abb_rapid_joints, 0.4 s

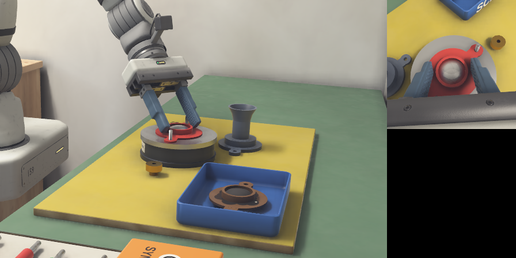R joints 13 7 135 -100 21 -58, 513 -190 72, 53 -49 -69, -68 -73 0, 54. Torso joints 382. Camera 694 -1129 325, -16 95 -27, 98 18 4
MoveAbsJ [13.4,7.0,134.8,-99.8,21.3,-58.0], vmax, fine, tool0;
g_MoveTo 53.6;
Set_torso [381.5];

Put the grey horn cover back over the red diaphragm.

MoveAbsJ [13.0,6.7,134.5,-97.9,21.6,-59.6], vmax, fine, tool0;
g_MoveTo 55.8;
